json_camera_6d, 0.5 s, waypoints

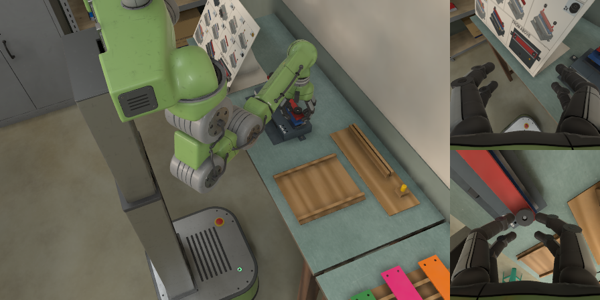R 245 -125 1407, 8 62 78, 96 16 -23, 33, tips 19 -24 147, 18 25 147, -18 25 147, -18 -24 147. L -44 -256 1543, 30 -22 93, 94 21 -26, 101, tips 18 59 146, 18 -58 147, -18 -58 146, -18 59 147. Base. Camera 1999, -8 -62 -78
{"right": {"position": [0.245, -0.125, 1.407], "rotation": [0.264, -0.770, 0.582, 0.961, 0.159, -0.226], "gripper": 0.033, "thumb": [0.019, -0.024, 0.147], "index": [0.018, 0.025, 0.147], "middle": [-0.018, 0.025, 0.147], "ring": [-0.018, -0.024, 0.147]}, "left": {"position": [-0.044, -0.256, 1.543], "rotation": [0.136, -0.954, -0.267, 0.943, 0.208, -0.259], "gripper": 0.101, "thumb": [0.018, 0.059, 0.146], "index": [0.018, -0.058, 0.147], "middle": [-0.018, -0.058, 0.146], "ring": [-0.018, 0.059, 0.147]}, "base": [0.000, 0.000, 0.000]}

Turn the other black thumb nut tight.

{"right": {"position": [0.245, -0.125, 1.407], "rotation": [0.265, -0.768, 0.584, 0.961, 0.160, -0.226], "gripper": 0.018, "thumb": [0.019, -0.018, 0.147], "index": [0.018, 0.014, 0.147], "middle": [-0.018, 0.014, 0.147], "ring": [-0.018, -0.014, 0.147]}, "left": {"position": [-0.044, -0.256, 1.543], "rotation": [0.138, -0.954, -0.266, 0.942, 0.210, -0.264], "gripper": 0.101, "thumb": [0.018, 0.058, 0.146], "index": [0.018, -0.058, 0.146], "middle": [-0.018, -0.058, 0.146], "ring": [-0.018, 0.059, 0.147]}, "base": [0.000, 0.000, -0.001]}
